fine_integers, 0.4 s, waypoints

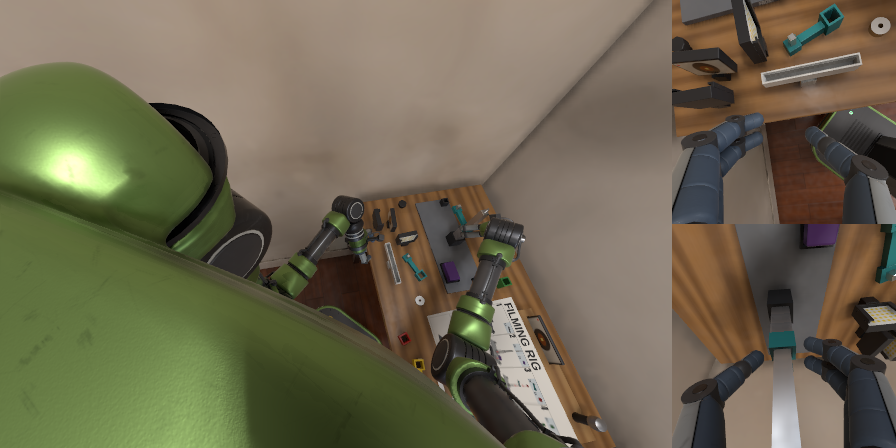R 660 -143 171, 29 32 -90, -74 68 1, 43, tips 0 -31 145, 12 30 146, -12 29 146. L 406 121 112, 32 -27 -91, -84 -52 -15, 46, tips 0 32 145, 12 -30 146, -12 -30 146. Base. Camera 84 36 962, 35 25 -90, 58 -81 0
65988,-14319,17055,-10922,24979,2541,4322,0,-3074,14520,1151,2972,14618,-1152,2944,14632,40583,12147,11152,25967,-15080,6465,4551,0,3229,14543,1151,-3035,14625,-1152,-3029,14604,0,0,0

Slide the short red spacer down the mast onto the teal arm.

49946,-15211,16776,-10937,24982,2550,4718,0,-3270,14512,1152,3198,14609,-1152,3169,14622,40551,12144,11164,25971,-15084,6476,4540,0,3234,14539,1152,-3046,14619,-1151,-3041,14597,-4,-8,6
